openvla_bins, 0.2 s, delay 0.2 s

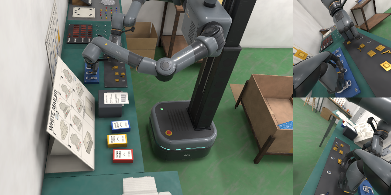R -178 -227 1661, -11 71 70, -14 68 -72, 4, tips 17 31 107, 25 61 109, 6 43 74, -13 40 67. L -281 -138 1548, -10 73 68, 18 68 -71, 0, tips 17 -39 107, 25 -53 109, 6 -45 64, -13 -42 57. Camera 1040, 11 -71 -69

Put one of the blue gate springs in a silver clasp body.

131 131 131 128 126 128 13 128 128 128 128 128 128 128 128 128 128 128 128 125 129 132 128 124 125 0 128 128 128 128 128 128 128 128 128 128 128 128
